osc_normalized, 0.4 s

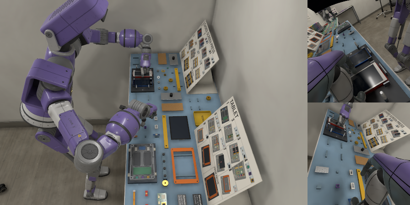R 417 -110 122, -1 1 -100, 49 87 0, 36, tips 15 11 112, 15 82 114, 6 43 74, -10 40 66. L 386 358 20, -11 -5 -99, -1 100 -5, 31, tips 16 -16 109, 15 -78 110, 6 -45 63, -10 -43 56. Base. Camera 429 -907 1112, 2 68 -74, 100 -2 0

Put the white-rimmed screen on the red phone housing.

[0.000, 0.000, 0.000, 0.000, 0.000, 0.000, 0.24, 0.000, 0.000, 0.000, 0.000, 0.000, 0.000, 0.000, 0.000, 0.000, 0.000, 0.000, 0.000, 0.005, -0.002, 0.024, 0.000, 0.000, 0.000, 0.32, -0.003, 0.068, 0.024, -0.007, -0.063, 0.027, 0.000, 0.000, 0.000, 0.000, 0.000, 0.000, 0.000, 0.000, 0.000]
